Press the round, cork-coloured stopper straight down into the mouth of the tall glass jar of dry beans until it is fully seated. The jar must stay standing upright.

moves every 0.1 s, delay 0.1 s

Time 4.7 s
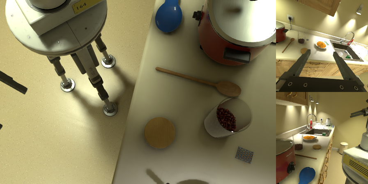C575 R437651279583534455462475411080e423570356

hold
R504503500
R510507500501499501500
R522516500503497502500
R534525500505495503500
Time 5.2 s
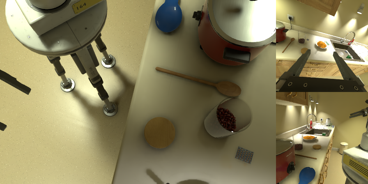C575 R439652279583535456463475411080e423570356

R544532501506494504500
R548535501507494504500
R549536501506494504500
R549536501506494504500
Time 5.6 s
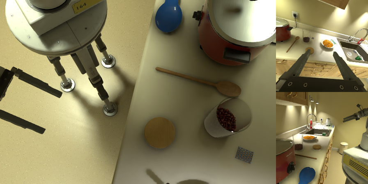C575 R456665279584542466471481406080e425571351

R549536501506494504500
R549536501506494504500
R548536501505495503500
R548535500505495503500
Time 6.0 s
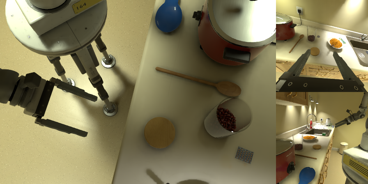C575 R476679279584549476480488403080e427575341

R548535501505496503500
R548535500504496503500
R548535500504496503500
R548534500504496503500
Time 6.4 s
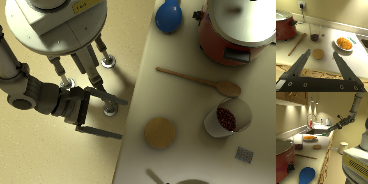C575 R494693279583553485486493401080e433582328

R548535500503497503500
R549535500503497502500
R545533500503497502500
R540529500502497502500
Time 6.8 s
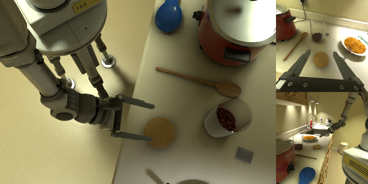C575 R514706279582556492491498400080e441591316

R530522500
R521514500501499501500
R512508500
R507505499
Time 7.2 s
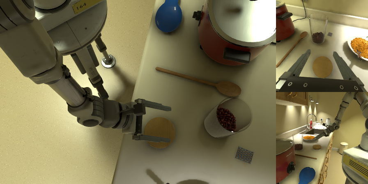C575 R525714279581558495494500400080e449599309

hold
hold
R500500500
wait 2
R504506499500500500462
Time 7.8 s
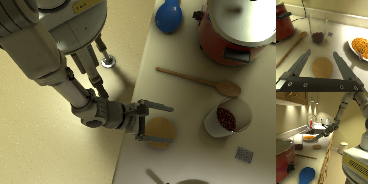C575 R526715279581558495494500400080e450601308

R508514498
R514525496
R518532495
R521535495
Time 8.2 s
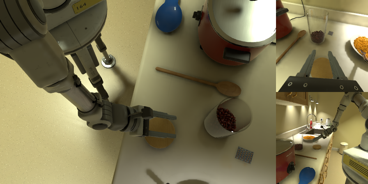C575 R530722278581558495494500400042e452605305

R521535495500500499500
R517532495
R511526496
R497515500
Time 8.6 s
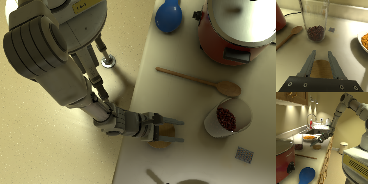C575 R537735276582557495494500400042e458618299

R483507503
R472502505
R467501506
R465501507
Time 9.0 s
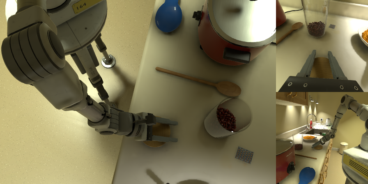C575 R530738277582557495494500400042e456621297

R465501508
R465500507
R467500507
R475496505499500500500
